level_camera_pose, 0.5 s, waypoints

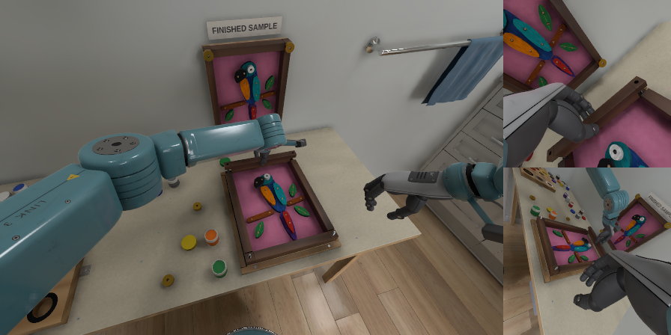R 294 410 236, 0 100 0, -76 0 65, 27, tips 15 26 125, 24 67 126, 6 68 125. L 30 483 465, 2 100 2, 25 1 -97, 16, tips 15 -32 124, 24 -62 125, 7 -63 124. Base. Head 0 49. Camera 555, 0 75 66, 100 0 0
R573603309500600500424500565027t500500500i500500500m500500500 L507621366502600502525501403016t500500500i500500500m500500500 B500500500 E500500

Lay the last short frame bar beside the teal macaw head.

Rt500499500 L507623366502600502525501403001t500493498i500504499m500503499
